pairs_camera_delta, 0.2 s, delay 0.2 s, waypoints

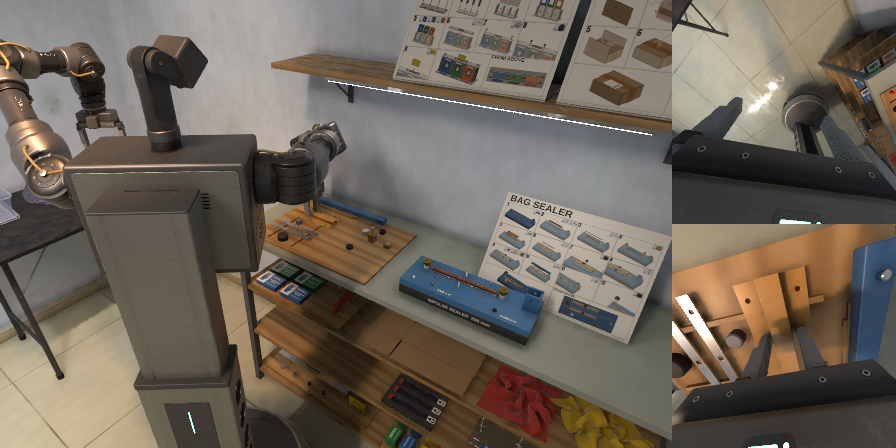R -95 -49 1687, 1 85 52, 59 -42 69, 38. L -752 -251 1402, 1 86 52, 100 -2 2, 110. Base. Camera 864, -1 -86 -52

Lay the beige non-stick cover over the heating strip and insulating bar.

R: position x=+0 y=+0 z=+0 grip=-17 | L: position x=+0 y=+0 z=+0 | base forward=+0 left=+0 turn_left=+0.0
